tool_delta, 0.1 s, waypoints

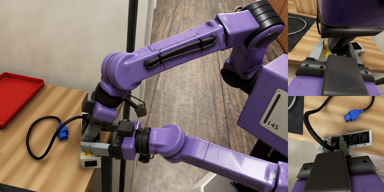R -103 469 434, -40 92 -7, -18 0 98, 21. L -92 476 434, -97 16 19, 19 0 98, 68. Camera 536, 6 61 79, 100 -9 0

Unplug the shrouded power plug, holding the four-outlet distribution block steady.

R503500493501500499479 L488500500500499501501
